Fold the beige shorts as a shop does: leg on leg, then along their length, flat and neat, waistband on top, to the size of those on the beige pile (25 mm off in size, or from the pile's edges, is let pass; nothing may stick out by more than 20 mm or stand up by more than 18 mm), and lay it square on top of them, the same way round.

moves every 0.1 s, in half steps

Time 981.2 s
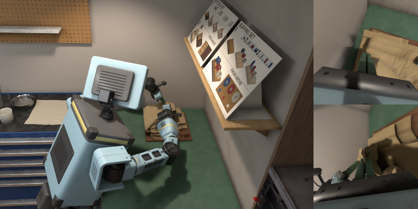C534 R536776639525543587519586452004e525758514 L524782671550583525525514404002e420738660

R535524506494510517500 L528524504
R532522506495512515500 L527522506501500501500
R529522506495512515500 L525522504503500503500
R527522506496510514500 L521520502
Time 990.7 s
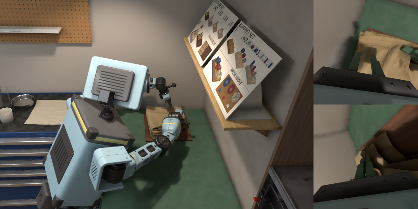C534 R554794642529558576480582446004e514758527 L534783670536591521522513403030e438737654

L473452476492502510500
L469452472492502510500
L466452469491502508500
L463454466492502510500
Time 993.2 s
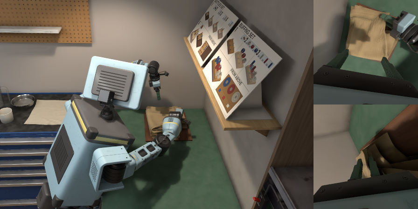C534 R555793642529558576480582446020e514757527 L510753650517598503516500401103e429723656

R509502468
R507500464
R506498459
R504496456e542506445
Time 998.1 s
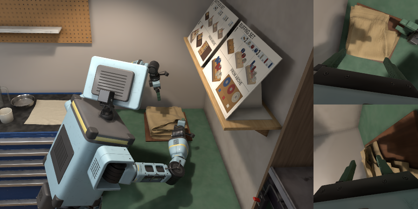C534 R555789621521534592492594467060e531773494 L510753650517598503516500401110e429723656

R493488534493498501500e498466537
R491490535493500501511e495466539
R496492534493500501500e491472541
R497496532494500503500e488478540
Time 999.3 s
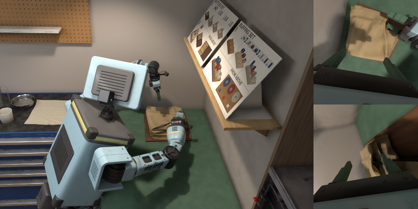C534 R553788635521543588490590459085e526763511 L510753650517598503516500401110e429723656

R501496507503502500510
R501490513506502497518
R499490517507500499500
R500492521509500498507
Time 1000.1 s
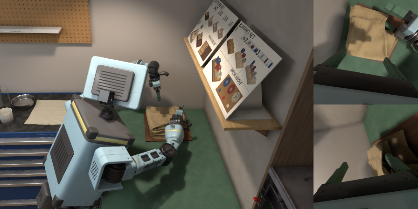C534 R554784643525532592492595470110e521764517 L510753650517598503516500401110e429723656

R502486514509504498500
R502482509509504498500
R500478508507502499500
R498476507504502499500
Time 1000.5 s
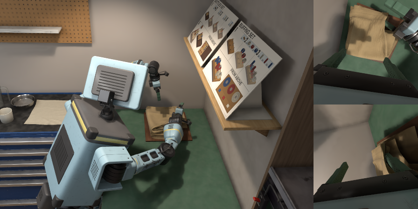C534 R554780645527526593492596475110e519765519 L510753650517598503516500401110e429723656

R500480506504502499500
R500484506504502499500
R500486506501502499500
R500488506500502500500
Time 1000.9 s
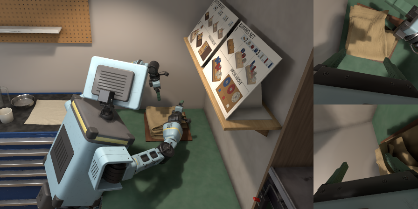C534 R554776646529524592493597477110e518764520 L510753650517598503516500401110e429723656

R500492503
hold
hold
R500500500
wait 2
R498504504
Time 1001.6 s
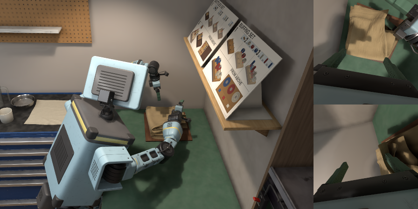C534 R554776646529524592492597477110e518764521 L510753650517598503516500401110e429723656

R495506510
R494508511
R495508510
R497510508
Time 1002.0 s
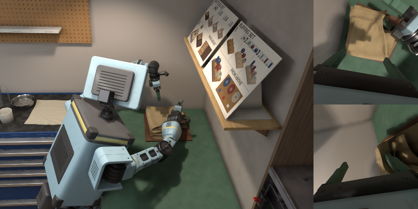C534 R553777648529524592492597477110e516764523 L510753650517598503516500401110e429723656

R497510508
R497514508
R495514507
R498516504
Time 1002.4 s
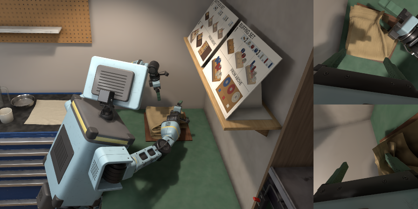C534 R552780650529525592492597477110e513763525 L510753650517598503516500401110e429723656

R504516502500502500500
R510512502500504500500
R514508501500506500500
R518504499500508500500e494494508
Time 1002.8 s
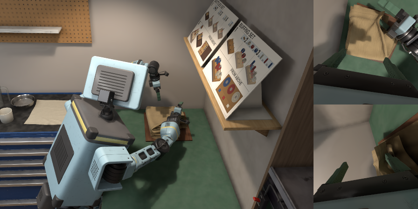C534 R554783650531525592492597477110e511764527 L510753650517598503516500401110e429723656

R521504497500508500500e495492507
R522500494501508499500e498494504
R520498492501508499500e500498500
R520500492500506500500e501502499
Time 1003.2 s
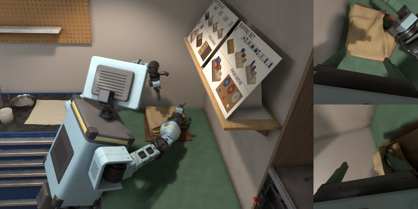C534 R558783649537524590491597478110e511762528 L510753650517598503516500401110e429723656

R520500490500506500500e504506496
R519498488500506500500e506506492
R516498488500504500500e508506490
R515500487
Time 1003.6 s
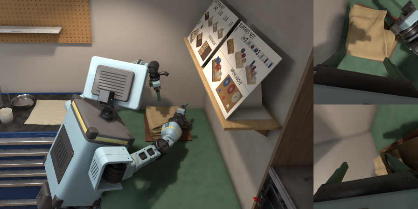C534 R562783646541524588490597478110e512764526 L510753650517598503516500401110e429723656

R515500487499502501500
R513500485499502501500
R512500484
R509500483497502500500
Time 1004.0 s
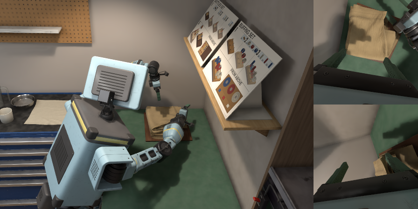C534 R565783643541525587489597477110e515765523 L510753650517598503516500401110e429723656

R509498483
R508498485
R505498485
R502498485499498501500
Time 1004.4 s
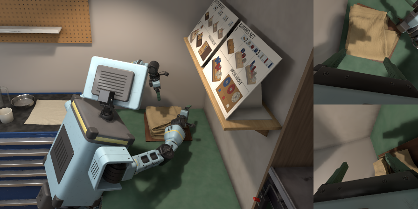C534 R567782640542526587489597476110e518767519 L510753650517598503516500401110e429723656

R502498485
R504498486
R502500485499498501500
R502498485499496501500
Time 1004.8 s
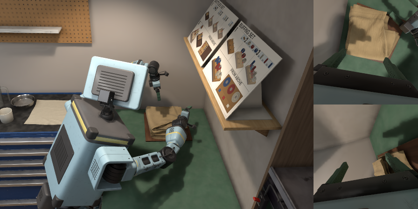C534 R567782636541527587488596475110e521768515 L510753650517598503516500401110e429723656

R504496486
R502498487500498500500
R501500489500498500500
R500500492
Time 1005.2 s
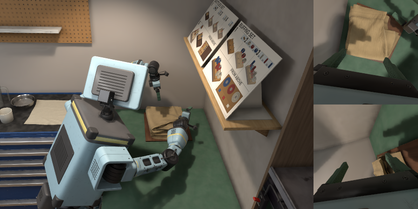C534 R568781633539528588489596475110e524769511 L510753650517598503516500401110e429723656

hold
R500500500
hold
R499500499500498500500
R499500487
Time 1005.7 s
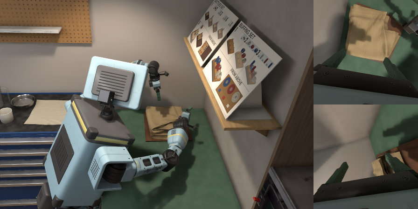C534 R568781633539528588489596475110e524769511 L510753650517598503516500401110e429723656

R498498474500496500500
R495498467500494500500
R492498461501492499500
R489500458503490500500
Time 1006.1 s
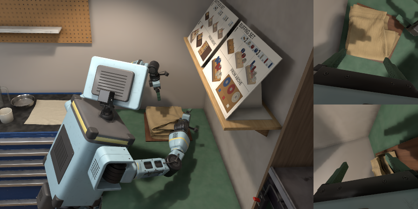C534 R567781626535527590490596475110e528771502 L510753650517598503516500401110e429723656

R485500457503490500500
R479500457501488499500
R475502455501486499500
R468502453503484500500
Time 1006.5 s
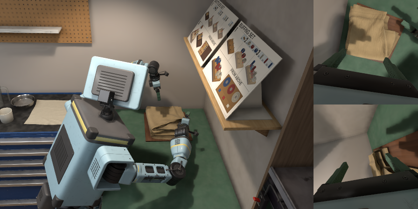C534 R563781616527525593493597476110e533773490 L510753650517598503516500401110e429723656

R461502454503482500500e520492439
R457502458503482500500e518488446
R455502465503484500500e515488454
R456504472503484500500e510488464
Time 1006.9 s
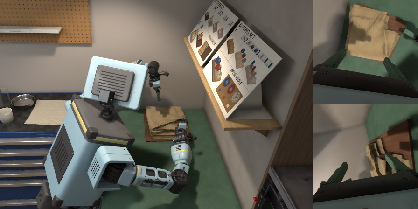C534 R553781607516523596496597477110e536772478 L510753650517598503516500401110e429723656

R457500480503484500500
R458500484503486500500
R461502487501488501500
R467502490501488501500
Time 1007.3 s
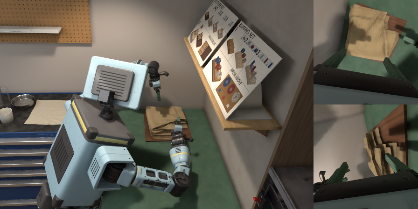C534 R544781604506521598498598479110e537771473 L510753650517598503516500401110e429723656

R471502494500490500500
R482500498
hold
hold
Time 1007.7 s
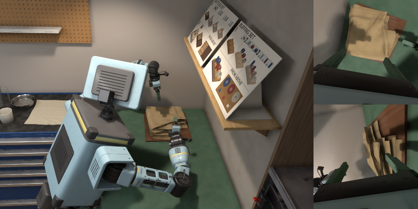C534 R540782603501521598499598479110e537770472 L510753650517598503516500401110e429723656

hold
L504504499500500500470
L509510498500500500460
L514516498500502497460
L517518498500502497460
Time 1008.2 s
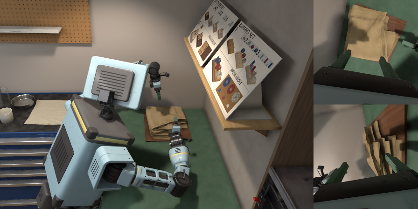C534 R540782603501521598499598479110e538770472 L512755649518598503516500401083e429723656

L520522495500500497460
L523528495500500497460
L526532496500500497461
L529534496500500497500
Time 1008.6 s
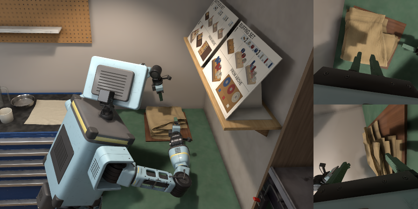C534 R540782603501521598499598479110e538770472 L517761648520598503516500401018e432726655

L530538494502500496500
L530542494500500494500
L530544494500500494500e516514497
Re503496500 L530544494500500494500e514512495
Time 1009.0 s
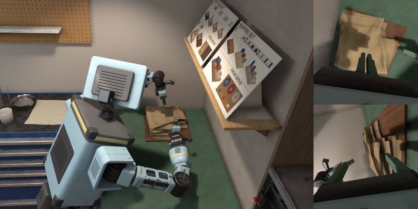C534 R540782603501521598499598479110e538770472 L524770647523597504516500401006e436730654

L529544493500500494500
L527546494500500494500
L527550494500500494500
L526546496502500493500
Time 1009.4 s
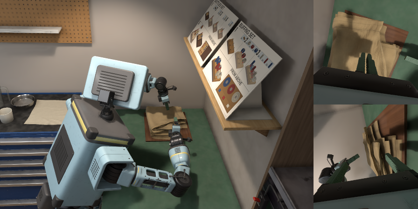C534 R540782603501521598499598479110e538769472 L530780646527596504516500401006e439734653

L520544495
L513542496
L509540498
L504538499
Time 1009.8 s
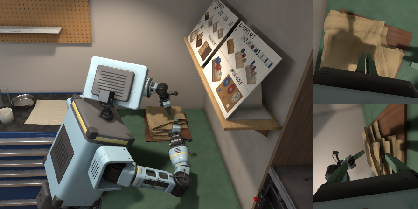C534 R540782603501521598499598479110e538769472 L533790645529596505516500401006e441739652

L503532500
L501526499
L501520499e497502500
L501514499
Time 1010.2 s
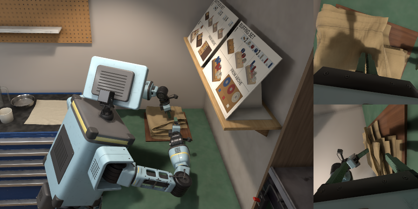C534 R540782603501521598499598479110e538769472 L533796645529596505516500401006e442741652

L500506500
hold
hold
L500502497
L502504496
